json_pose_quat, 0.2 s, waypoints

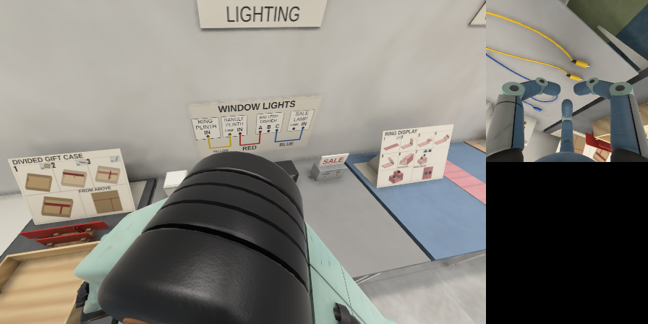R 212 431 84, 23 2 -97, -9 100 0, 24, tips 0 -20 132, 17 10 133, -17 10 133. Base. Head -9 43. Camera 55 197 705, 72 -12 -68, -16 -99 0
{"arm": {"position": [0.212, 0.431, 0.084], "rotation": [0.114, -0.042, 0.993, 0.005], "gripper": 0.024, "thumb": [0.000, -0.020, 0.132], "index": [0.017, 0.010, 0.133], "middle": [-0.017, 0.010, 0.133]}, "base": [0.000, 0.000, 0.000], "head": [-0.163, 0.749]}

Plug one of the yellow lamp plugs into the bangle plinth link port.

{"arm": {"position": [0.183, 0.432, 0.082], "rotation": [0.122, -0.073, 0.990, 0.007], "index": [0.017, 0.009, 0.132]}, "head": [-0.164, 0.748]}
